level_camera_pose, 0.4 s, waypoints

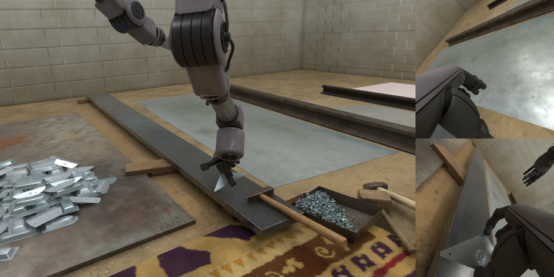R 43 439 934, 20 94 28, -26 -23 94, 32, tips 14 14 110, 24 78 111, 5 45 64, -12 43 56, -28 40 51. L 5 275 1370, 0 100 0, -29 0 -96, 96, tips 15 12 123, 26 -105 124, 5 -106 125, -16 -106 122, -40 -102 103. Base. Camera 549, -1 31 95, 100 4 0
R511610484520594528474477594032t500500500i500500500m500500500r500500500l500500500 L501569593500600500471500404096t500500500i500500500m500500500r500500500l500500500 B500500500

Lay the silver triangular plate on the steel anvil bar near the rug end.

R518608493525594523519472594017t501510498i499491497
